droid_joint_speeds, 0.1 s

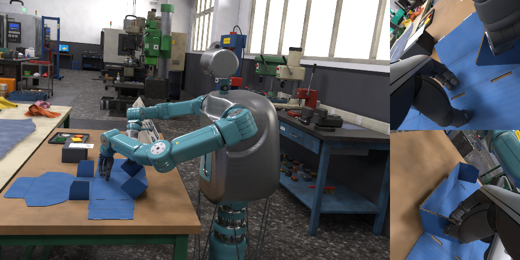R joints 75 51 -72 116 87 -59 -34, 450 -125 81, 14 0 -99, 2 100 0, 0, tips 17 40 124, 21 52 125, 5 54 126. L joints 71 -3 -64 59 65 -59 -23, 555 -114 17, 1 -1 -100, -30 95 -2, 51, tips 13 -15 124, 21 -81 125, 4 -82 125. Torso joints 244. Base. Camera 507 1492 577, -20 -96 -20, -98 18 9

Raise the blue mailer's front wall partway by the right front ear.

[-0.06, -0.09, -0.01, -0.23, -0.09, 0.11, -0.22, 1.00, 0.000, 0.000, 0.000, 0.000, 0.000, 0.000, 0.000, 0.000, 0.000, 0.00, 0.00, 0.00, 0.00, 0.00, 0.00, 0.00, 0.46, 0.009, 0.009, 0.003, 0.000, 0.000, 0.000, 0.000, 0.000, 0.000, 0.000, 0.000, 0.000, 0.00]
